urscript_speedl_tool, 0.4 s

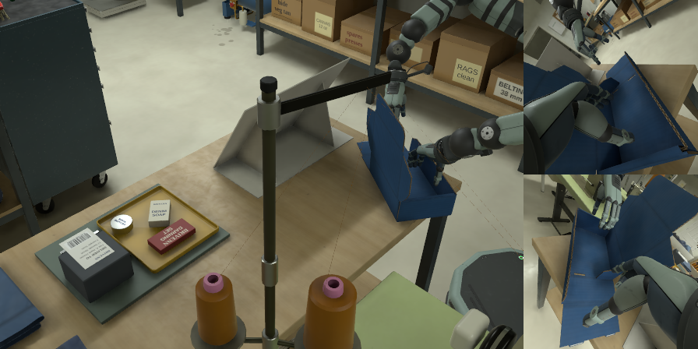R 391 876 1375, 19 97 -11, -44 -1 -90, 60, tips 12 -10 103, 13 88 104, 5 36 66, -8 33 59. L 420 886 1146, -4 100 8, 39 9 -92, 65, tips 12 0 105, 17 -78 106, 3 -78 105, -11 -79 102. Base. Camera 1808, -1 61 79, 100 1 0

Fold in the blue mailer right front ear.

speedl(in_tool([0.001, 0.000, 0.000, 0.00, 0.00, 0.00]), a=5) # right
rq_move(65) # right
set_thumb([0.000, 0.000, 0.000]) # right
set_index([0.000, 0.000, 0.000]) # right
set_middle([0.000, 0.001, -0.004]) # right
set_ring([0.000, 0.000, -0.004]) # right
speedl(in_tool([-0.018, -0.016, 0.091, -0.17, -0.01, -0.07]), a=5) # left
rq_move(27) # left
set_thumb([0.000, 0.008, 0.000]) # left
set_index([0.000, -0.007, 0.000]) # left
set_middle([0.000, -0.009, 0.000]) # left
set_ring([0.000, -0.010, 0.000]) # left
set_base([0.000, 0.000, 0.000])
